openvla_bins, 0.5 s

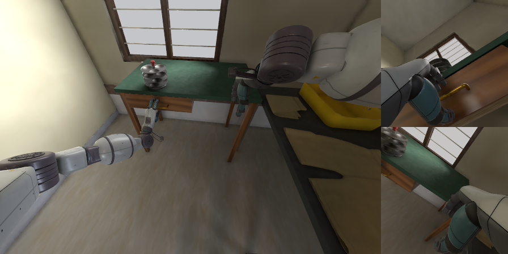R 190 -91 512, 1 65 76, 11 -76 65, 69, tips 21 14 153, 30 103 154, 6 103 154. L -227 -137 879, 15 -61 78, -1 79 61, 63, tips 21 -18 153, 30 -105 155, 5 -98 155. Base. Head 7 46. Camera 1237, 0 -70 -72

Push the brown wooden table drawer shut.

128 128 128 128 128 128 160 128 128 128 128 128 128 128 128 128 119 159 87 115 125 127 161 128 131 128 128 129 128 128 125 128 128 128 128 128 128
